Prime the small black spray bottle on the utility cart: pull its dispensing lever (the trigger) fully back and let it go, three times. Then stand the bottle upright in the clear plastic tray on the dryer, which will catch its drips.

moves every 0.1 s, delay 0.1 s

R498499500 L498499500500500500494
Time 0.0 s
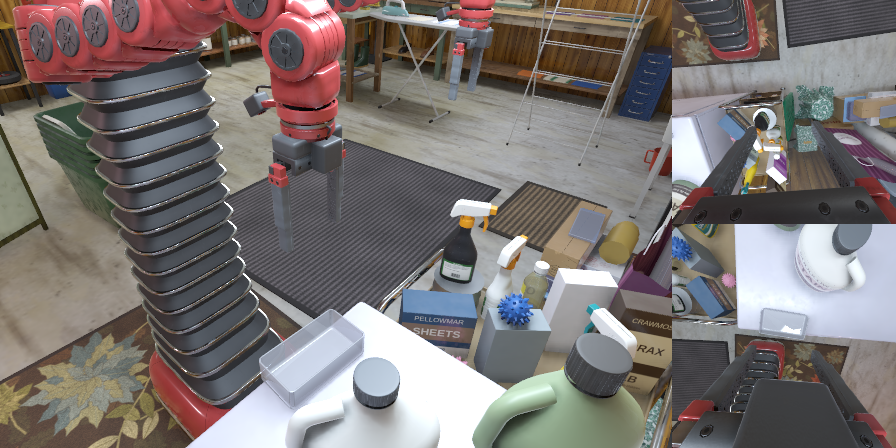C534 R489583369500600500434500425080e444518389 L570576501500600500566500575080e528514528

R495497493500502498500 L497500500499498501500
R489496482500505495500 L495502501498494503500
R480493467501509491500 L492506501496489507500
R471490455501512487500 L489509501494485510500
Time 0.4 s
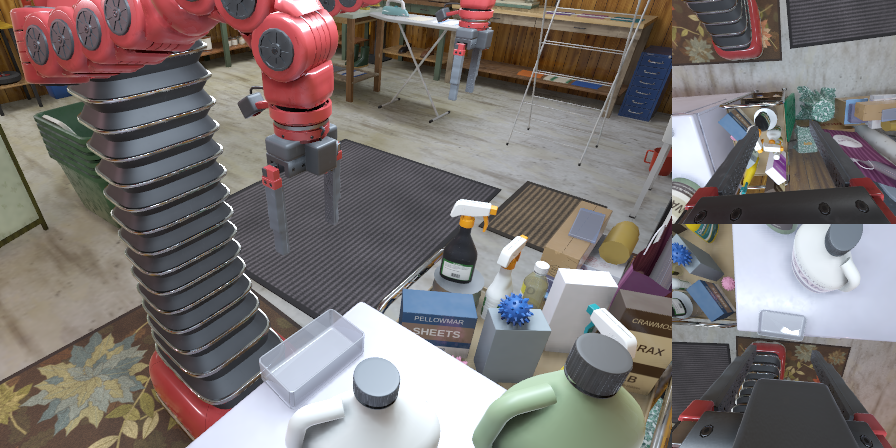C534 R487582364504600500431503428080e440519386 L569577501497600498561504579074e529515528

R464488447501515485500 L487510500493482512500
R459486445500516484500 L487511499493481512500
R455485446499516485500 L488511497493480513500
R453485449498515486500e436493479 L490510496493480513500
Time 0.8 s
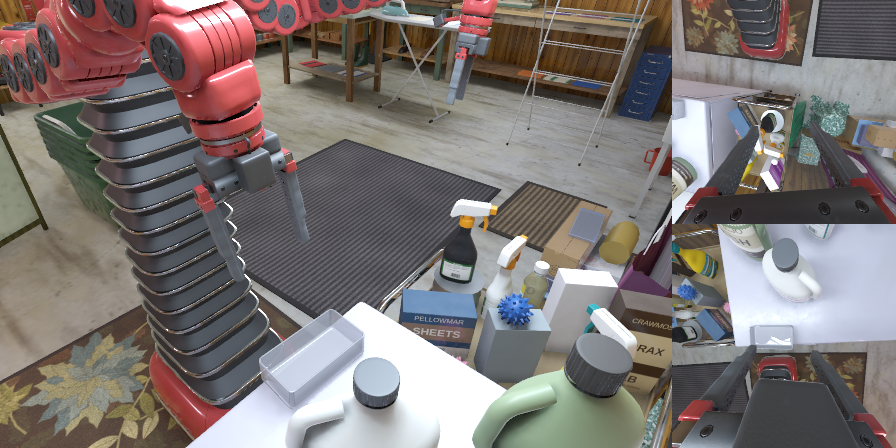C534 R475577346521598499421517441080e423525376 L565581501484598488542518589074e532517532

R456486456497514488500 L491509494493480513500
R461489466498512491500 L491507492493480513500e510506508
R474492480499508493500 L490506491494481514500
R487495489 L492506490494480514500
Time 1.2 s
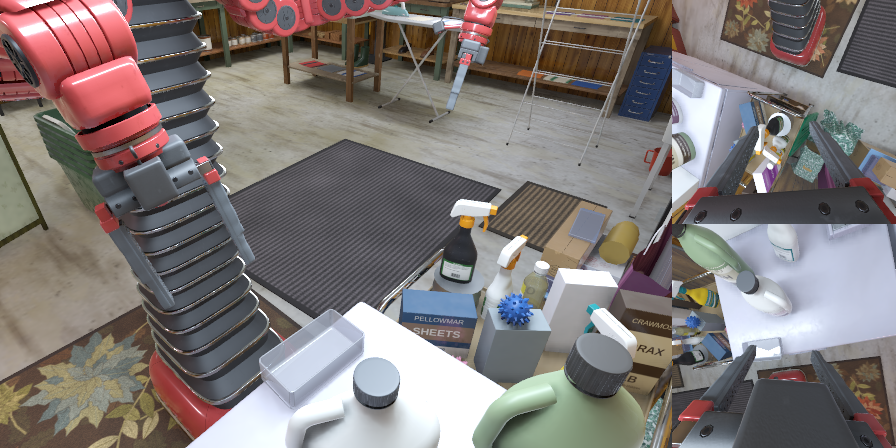C534 R463573334532594493416525451080e407523372 L563584499474593475517530594074e536520536

L494505489494481514500
L495503489494480514500
L495501488494481514500
L495500488495480514500
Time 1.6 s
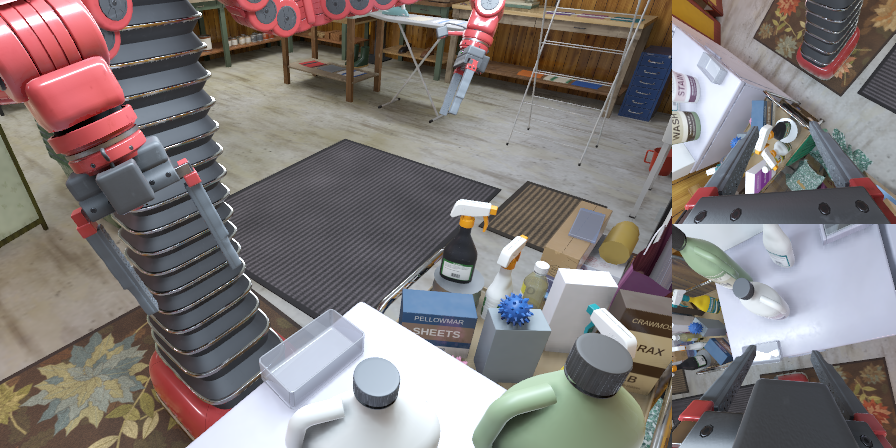C534 R462573332534594492416526452080e406524372 L561586495466586462490537592074e538522538

R498499501 L497498486495481514500
L498498486495480514500e507506504
L500497485495481514500e507515505
Re499496499 L501496486495481515500e506513506
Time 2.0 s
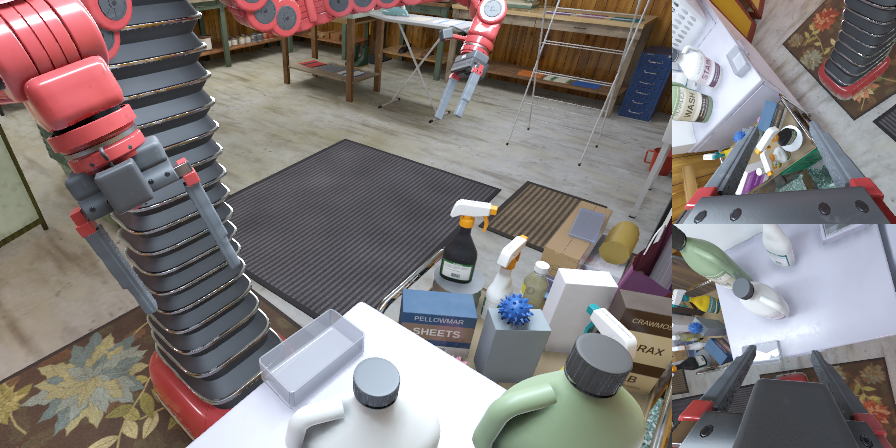C534 R462573332534594492416526452080e406524372 L561586490463578449464538585074e540523540

L502495486495481515500e507509503
L503494486495481516500e507504502
L504493486496481516500e506507502
L505491486496481516500e505511503
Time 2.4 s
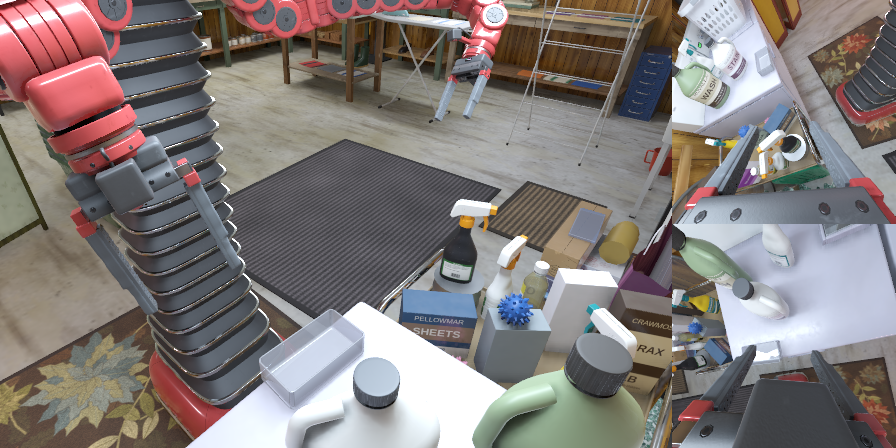C534 R462573332533594492416526453080e405522372 L562585485462567437440534572074e542525541

L507491486496482516500e504510503
L509490486496482516500e504507502
L510489486496482516500e505504499
L511488487496482517500e503510503
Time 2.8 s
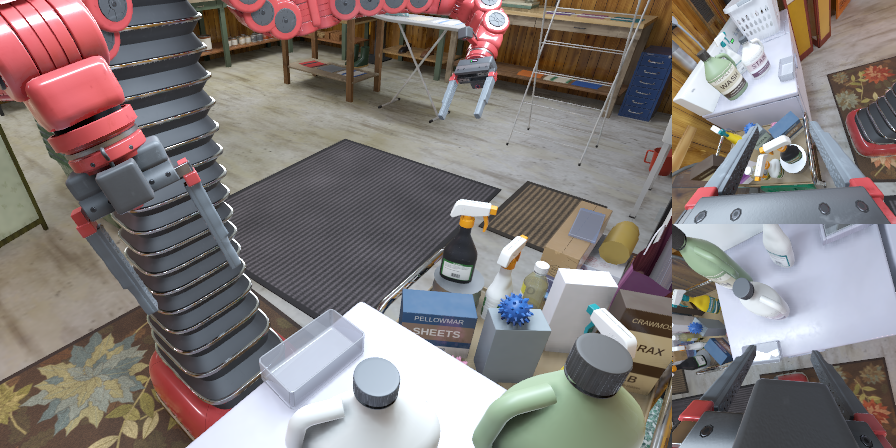C534 R462573332534594492416526452080e405523372 L566582480465557426421524556074e544527542

R498499501 L512487488496482517500e503511502
L514486489496483517500
L515486489496483517500
L516484489496483517500
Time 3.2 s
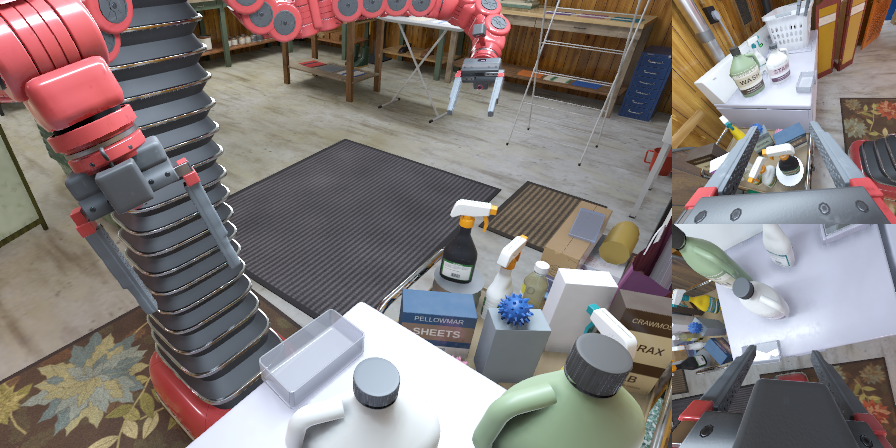C534 R462573333534594492416526452080e405523372 L571578476470547417408509538074e545530543

L516484490496483518500
L515482490495484518500
L514484492495486516500
L512486494496489512500
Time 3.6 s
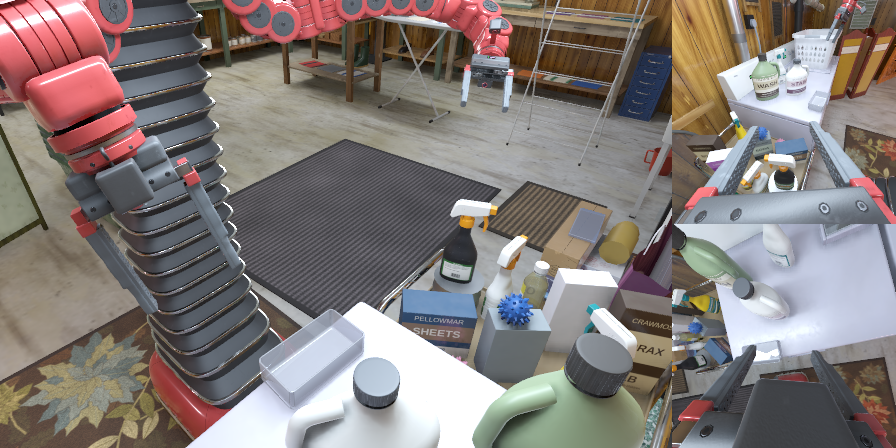C534 R462573332534594492416526452080e405523372 L576573473478537410403491520074e545530542

L508490497498493508500
L504494499499496504500
hold
hold
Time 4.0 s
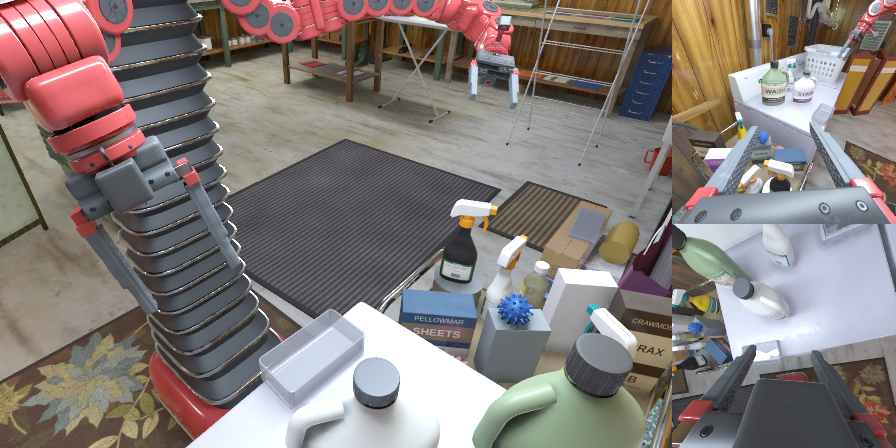C534 R462573332534594492416526452080e405523372 L579570472481534408402484515074e545530542

hold
hold
L498498501
R498498501 L497498501
hold
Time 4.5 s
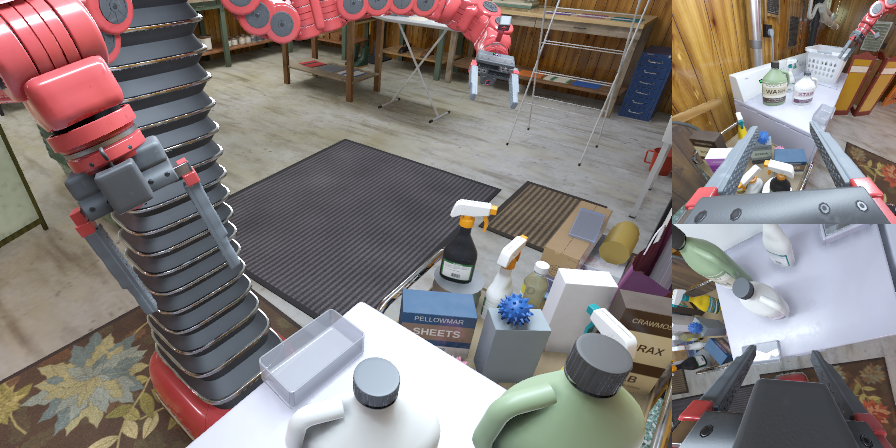C534 R462573332534594492416526452080e405523372 L579570472481534408402484514074e545530542

L497498501
hold
R499499501
hold
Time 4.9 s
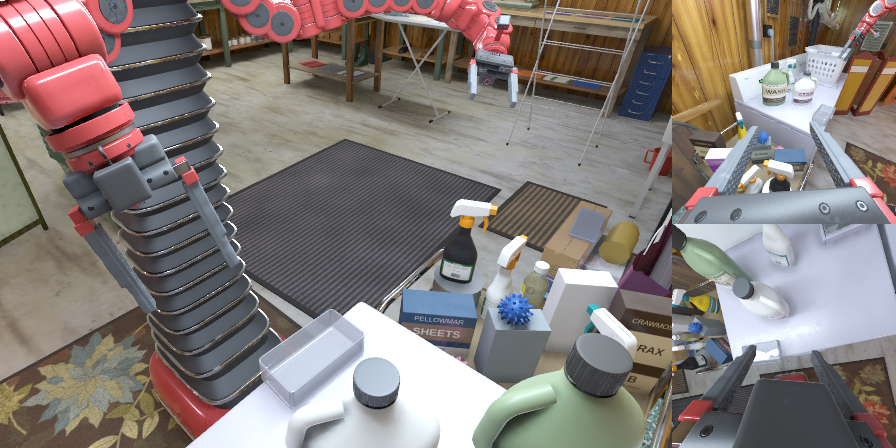C534 R462573333534594492416526452080e405523372 L578570472481534408402484514074e545529542

hold
R499500501 L498500500
R499504501 L498503500
R499509501e502509499 L498508500e500514498
R499514501e502515499 L499514501e501520498
R499520501e502520499 L499520501e500525498
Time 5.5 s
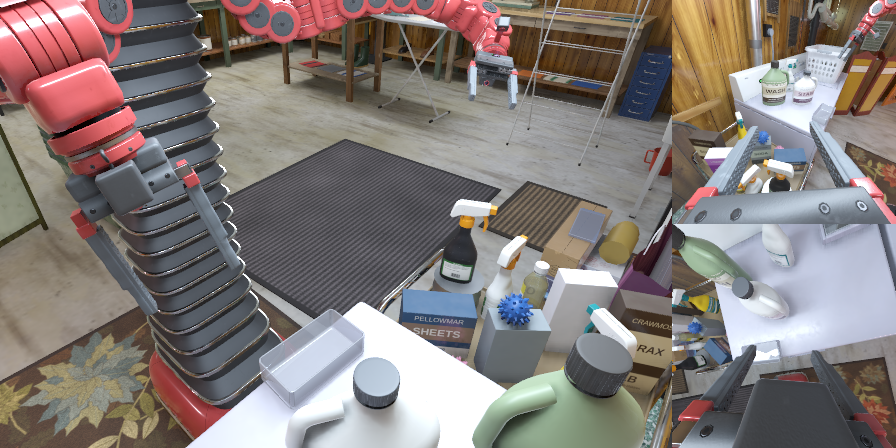C534 R462575333533594492416526452080e405526372 L578572472481534408402484514074e545531542

R499524500e502524499 L499524500e500529499
R498530501e501529499 L498529500e500534499
R498532501e501532500 L498531501e500537499
R499532501e502531500 L498531501e500536499
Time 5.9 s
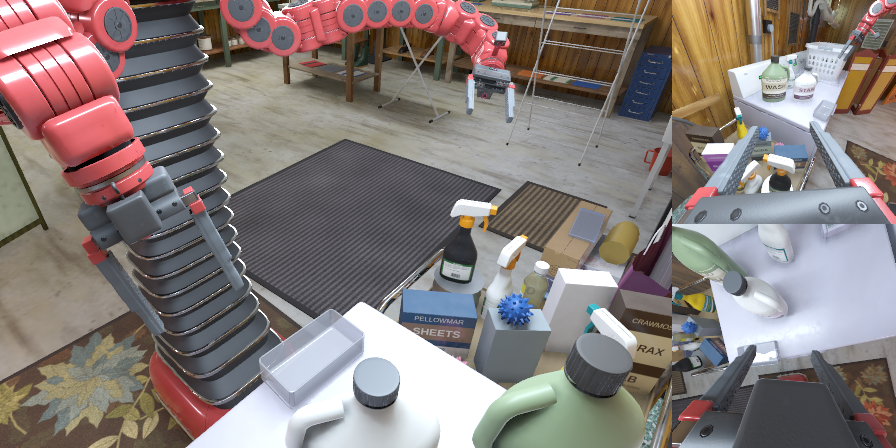C534 R462584333533594492416526452080e405535372 L578581472481534408402484514074e545541542

R499531501e502530499 L498531501e500536500
R499529501e502529499 L499529501e500534499
R499529501e502530499 L499529501e500534498
R499529501e502530499 L498529500e500533497
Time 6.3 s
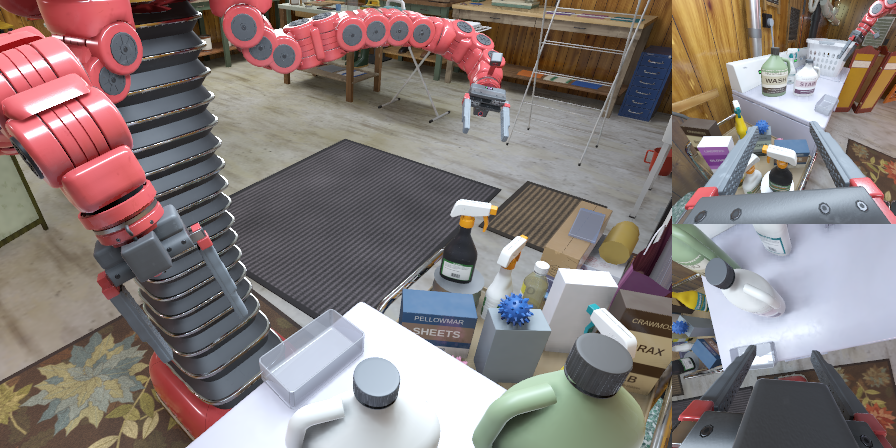C534 R462594333533594492416526452080e405545372 L578592472481534408402484514074e545551542

R499529500e502529499 L498529500e500534499
R499529501e502529499 L498528500e500534499
R499528501e502529499 L499528501e500534499
R499528501e502529499 L499528501e500533498
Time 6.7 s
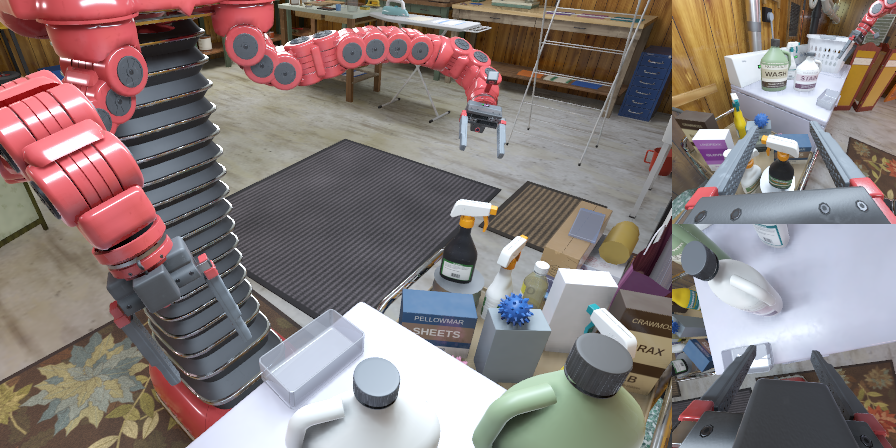C534 R462605333533594492416526452080e405555372 L578602472481534408402484514074e545561542

R499528500e502529499 L498528500e500533498
R499529500e502529499 L498528500e500533499
R499530501e502530499 L498529500e500534499
R499529501e501530499 L499529501e500534499
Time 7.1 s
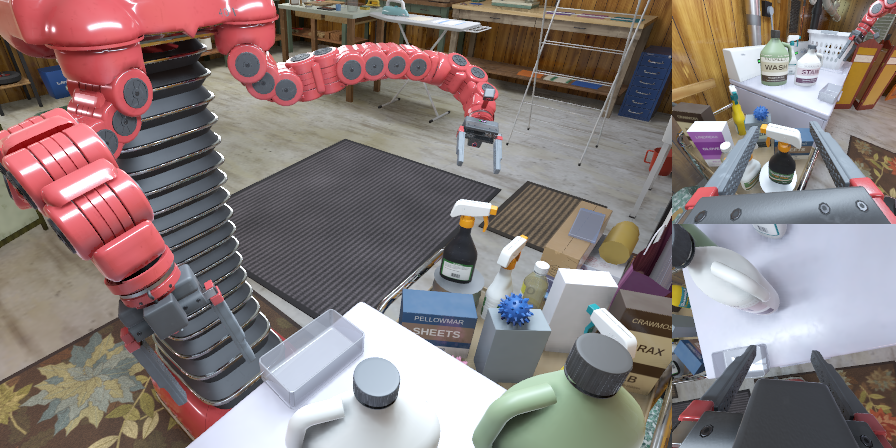C534 R462614332533594492416526452080e405565372 L578611472481534408402484515074e545571542

R499529501e501530499 L499529501e500534498
R499529501e501529499 L499529500e500533498
R499529501e502529499 L498528500e500533499
R499528501e502529499 L498528500e500533500
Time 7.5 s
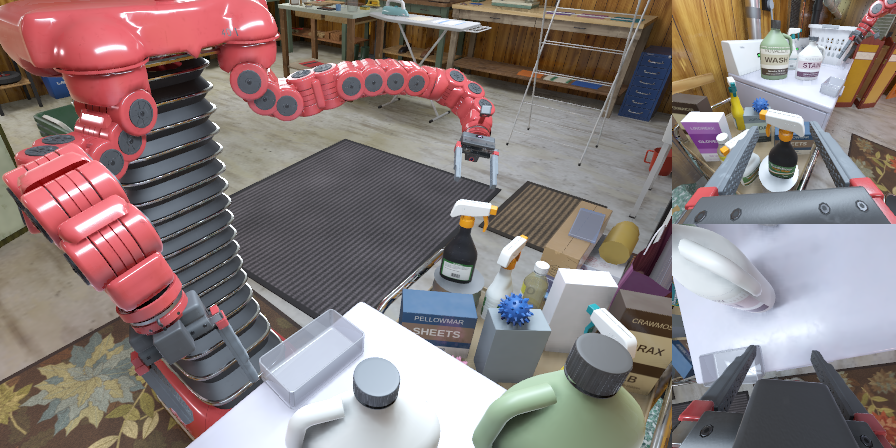C534 R462625333534594492416526452080e405575372 L578622472481534408402484514074e545581542

R499527501e502528499 L499527501e500532500
R499526500e502527499 L499526501e500530498
R499525500e501526499 L499525500e501530498
R499523500e501525498 L498523500e500528498
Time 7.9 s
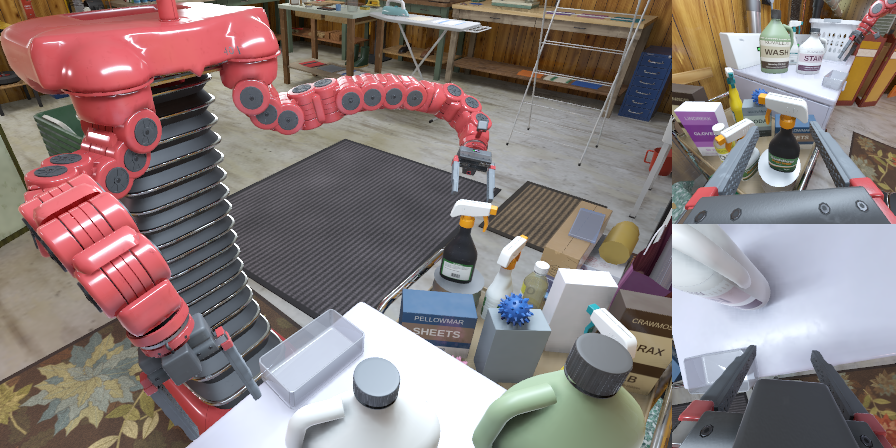C534 R462634333534594492416526452080e405584372 L578631472481534408402484514074e545591542

R499519501e502522498 L498519501e500524499
R499513501 L499513501e500518500
R498508500 L499507501
R498504500
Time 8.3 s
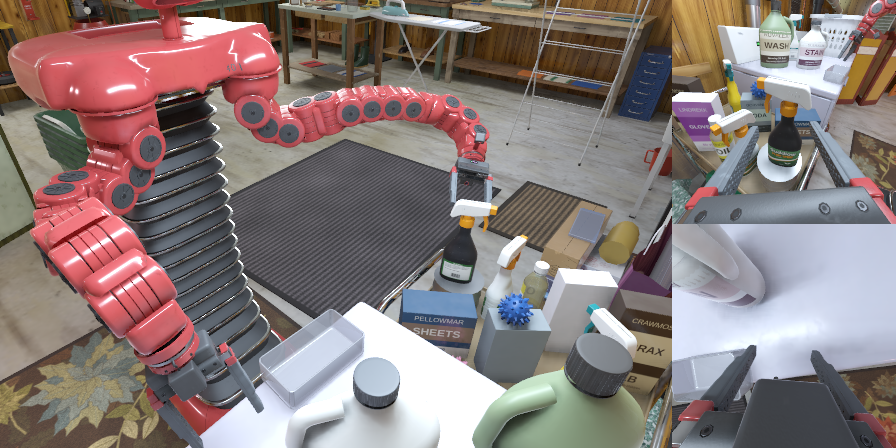C534 R462640333534594492416526452080e405591372 L578637472481534408402484514074e545596542

hold
hold
hold
L498503491
